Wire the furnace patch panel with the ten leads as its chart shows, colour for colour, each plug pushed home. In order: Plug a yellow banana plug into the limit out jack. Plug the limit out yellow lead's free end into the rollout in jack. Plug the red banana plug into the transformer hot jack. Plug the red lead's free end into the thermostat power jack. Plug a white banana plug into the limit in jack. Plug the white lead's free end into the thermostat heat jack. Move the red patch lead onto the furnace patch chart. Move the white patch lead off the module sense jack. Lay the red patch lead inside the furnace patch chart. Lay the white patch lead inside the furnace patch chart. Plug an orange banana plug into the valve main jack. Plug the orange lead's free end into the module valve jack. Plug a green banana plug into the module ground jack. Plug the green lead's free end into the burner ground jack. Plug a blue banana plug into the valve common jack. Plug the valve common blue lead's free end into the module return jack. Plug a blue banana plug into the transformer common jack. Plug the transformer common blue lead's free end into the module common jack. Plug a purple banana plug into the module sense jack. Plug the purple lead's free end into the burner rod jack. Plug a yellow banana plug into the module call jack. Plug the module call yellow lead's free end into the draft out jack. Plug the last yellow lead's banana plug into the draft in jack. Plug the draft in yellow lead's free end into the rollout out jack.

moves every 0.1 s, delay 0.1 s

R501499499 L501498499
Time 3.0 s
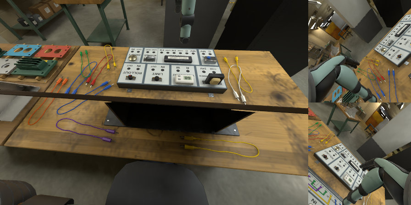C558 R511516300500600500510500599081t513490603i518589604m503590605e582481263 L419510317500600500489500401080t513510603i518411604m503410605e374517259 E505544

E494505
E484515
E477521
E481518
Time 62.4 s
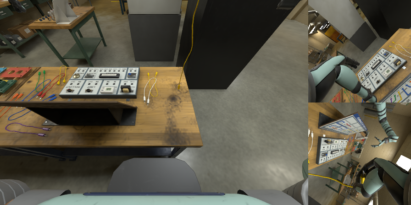C554 R540511354477548585403500474000t515533590i517541591m506538552e613535285 L412516331500600500498500400080t513510603i518411604m503410605e374517262 E500549

R462468487501484500500
R462470488501485501500
R466473489500487501500
R474478490500489500500
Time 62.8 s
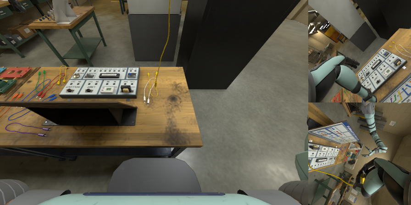C554 R523498349458548577412500452000t515533590i517541591m506538552e601528295 L412517331500600500498500400080t513510603i518411604m503410605e374517262 E500549

R483486493501493500500
R491492496501496501500
hold
hold
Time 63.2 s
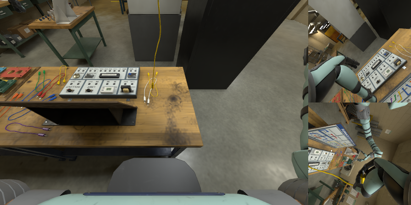C554 R515493347450548573418500443000t515533590i517541591m506538552e593523299 L412517331500600500498500400080t513510603i518411604m503410605e374517262 E500549

hold
R501498498
hold
hold
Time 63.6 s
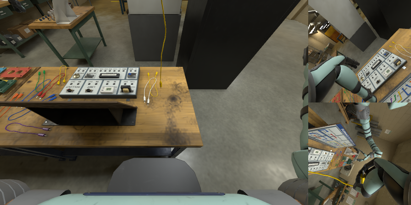C554 R516493347450547573418500443000t515533590i517541591m506538552e593523299 L412517331500600500498500400080t513510603i518411604m503410605e374517262 E500549

hold
hold
hold
hold
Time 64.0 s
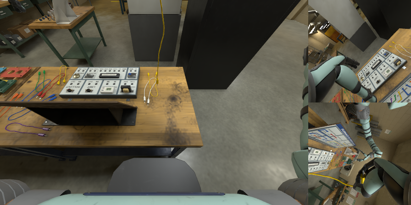C554 R516493347450547573417500444000t515533590i517541591m506538552e593523299 L412517331500600500498500400080t513510603i518411604m503410605e374517262 E500549

hold
hold
hold
hold
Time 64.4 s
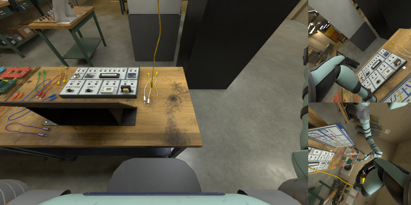C554 R516493347450547573417500444000t515533590i517541591m506538552e593523299 L412517331500600500498500400080t513510603i518411604m503410605e374517262 E500549

hold
hold
hold
hold
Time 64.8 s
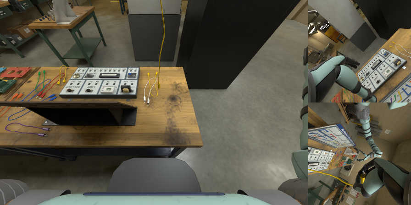C554 R516493347450547573417500444000t515533590i517541591m506538552e593523299 L412517331500600500498500400080t513510603i518411604m503410605e374517262 E500549

hold
hold
hold
hold
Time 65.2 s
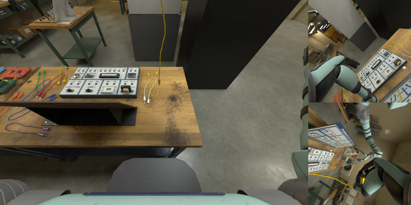C554 R516493347450547573417500444000t515533590i517541591m506538552e593523299 L412517331500600500498500400080t513510603i518411604m503410605e374517262 E500549

hold
hold
hold
hold
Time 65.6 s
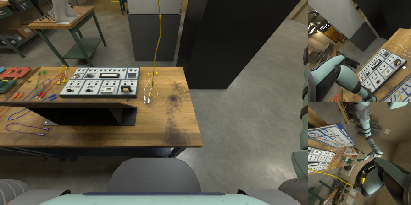C554 R516493347450547573417500444000t515533590i517541591m506538552e593523299 L412517331500600500498500400080t513510603i518411604m503410605e374517262 E500549

hold
hold
hold
hold
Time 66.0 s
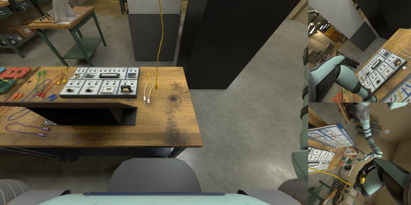C554 R516493347450547573417500444000t515533590i517541591m506538552e593523299 L412517331500600500498500400080t513510603i518411604m503410605e374517262 E500549

hold
hold
hold
hold
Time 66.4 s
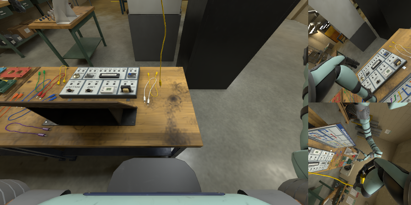C554 R516493347450547573417500444000t515533590i517541591m506538552e593523299 L412517331500600500498500400080t513510603i518411604m503410605e374517262 E500549

hold
hold
hold
hold
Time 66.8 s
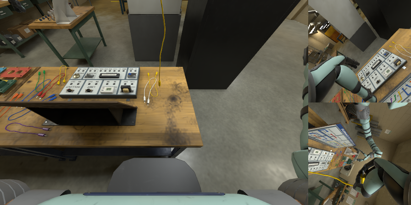C554 R516493347450547573417500444000t515533590i517541591m506538552e593523299 L412517331500600500498500400080t513510603i518411604m503410605e374517262 E500549

hold
hold
hold
hold
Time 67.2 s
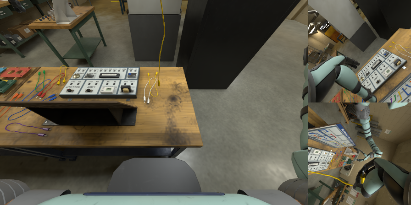C554 R516493347450547573417500444000t515533590i517541591m506538552e593523299 L412517331500600500498500400080t513510603i518411604m503410605e374517262 E500549

hold
hold
hold
hold
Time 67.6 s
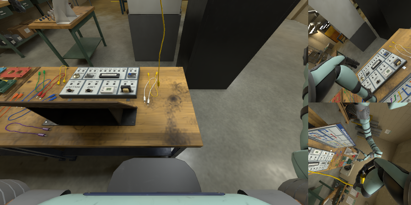C554 R516493347450547573417500444000t515533590i517541591m506538552e593523299 L412517331500600500498500400080t513510603i518411604m503410605e374517262 E500549

hold
hold
hold
hold
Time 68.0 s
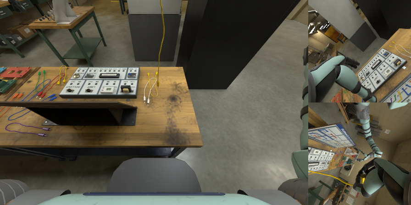C554 R516493347450547573417500444000t515533590i517541591m506538552e593523299 L412517331500600500498500400080t513510603i518411604m503410605e374517262 E500549

hold
hold
hold
hold
hold
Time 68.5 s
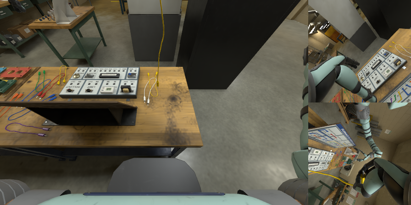C554 R516493347450547573417500444000t515533590i517541591m506538552e593523299 L412517331500600500498500400080t513510603i518411604m503410605e374517262 E500549

hold
hold
hold
hold
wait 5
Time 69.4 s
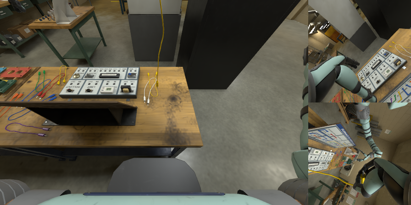C554 R516493347450547573417500444000t515533590i517541591m506538552e593523299 L412517331500600500498500400080t513510603i518411604m503410605e374517262 E500549

hold
hold
hold
hold
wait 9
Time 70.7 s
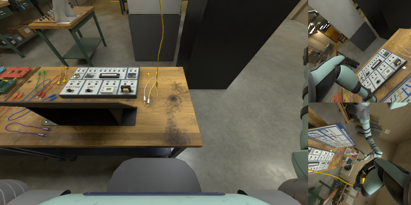C554 R516493347450547573417500444000t515533590i517541591m506538552e593523299 L412517331500600500498500400080t513510603i518411604m503410605e374517262 E500549

hold
hold
hold
hold
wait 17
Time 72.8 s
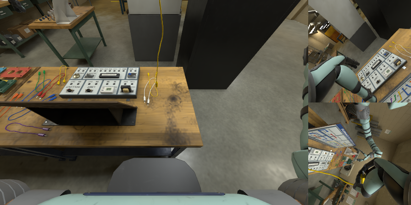C554 R516493347450547573417500444000t515533590i517541591m506538552e593523299 L412517331500600500498500400080t513510603i518411604m503410605e374517262 E500549

hold
hold
hold
hold
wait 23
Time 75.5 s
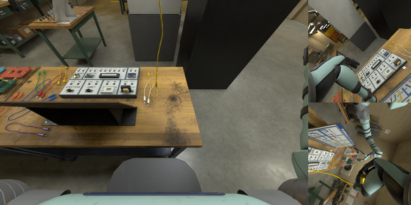C554 R516493347450547573417500444000t515533590i517541591m506538552e593523299 L412517331500600500498500400080t513510603i518411604m503410605e374517262 E500549

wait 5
B499499500
B492497500
B480492500
B467487500
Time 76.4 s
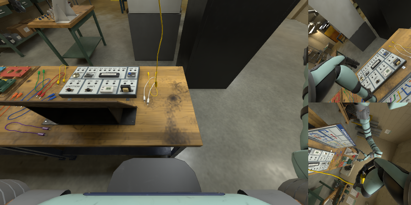C554 R516494347450548572417500444000t515533590i517541591m506538552e593523298 L412517331501600500498500400080t513510603i518411604m503410605e374517260 E500549

B457484500
B450481500
B446479500
B445478500
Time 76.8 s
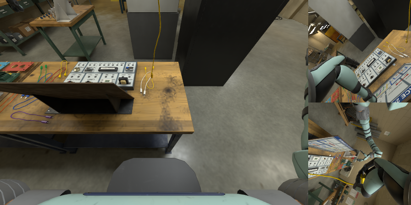C554 R516493346450547573418500443000t515533590i517541591m506538552e593523302 L412516330500600501498501400080t513510603i518411604m503410605e373517264 E500549

B446479500
B452481500
B461485500
B471489500
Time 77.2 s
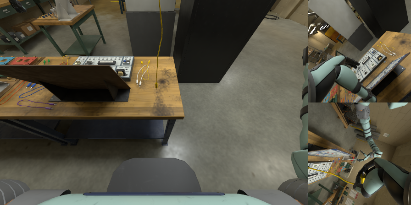C554 R516493347450547573417500443000t515533590i517541591m506538552e591523302 L412516331500600500498500400080t513510603i518411604m503410605e373517265 E500549

B482493500
hold
hold
hold
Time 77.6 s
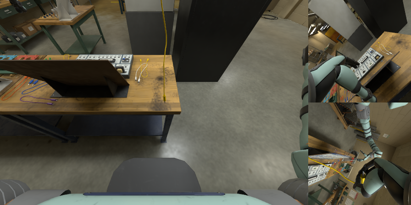C553 R516493347450547573417500444000t515533590i517541591m506538552e592523301 L412516332500600501498501400080t513510603i518411604m503410605e373518264 E500549

R500499500
hold
hold
hold
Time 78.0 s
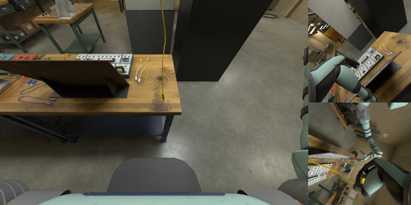C554 R516493347450547573417500444000t515533590i517541591m506538552e593523298 L412517331500600500498500400080t513510603i518411604m503410605e374517261 E500549

hold
hold
hold
hold
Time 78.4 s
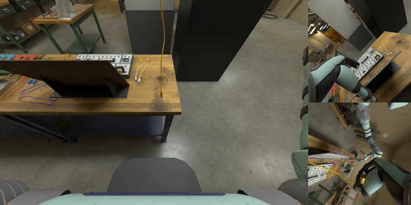C554 R516493347450547573417500444000t515533590i517541591m506538552e593523299 L412517331500600500498500400080t513510603i518411604m503410605e374517262 E500549

hold
hold
hold
hold
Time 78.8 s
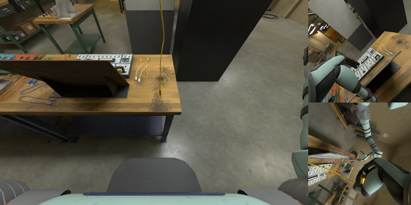C554 R516493347450547573417500444000t515533590i517541591m506538552e593523299 L412516331500600500498500400080t513510603i518411604m503410605e374517262 E500549

hold
hold
hold
hold
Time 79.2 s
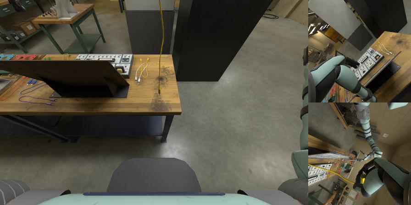C554 R516493347450547573417500444000t515533590i517541591m506538552e593523299 L412517331500600500498500400080t513510603i518411604m503410605e374517261 E500549

hold
hold
hold
hold
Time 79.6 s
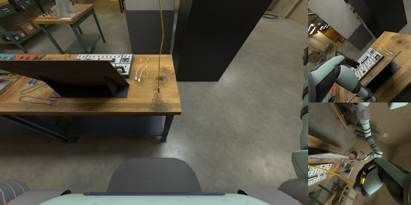C554 R516493347450547573417500444000t515533590i517541591m506538552e593523299 L412516331500600500498500400080t513510603i518411604m503410605e374517262 E500549

Li501500500m501500500
Li502500500
Lm502500500
hold
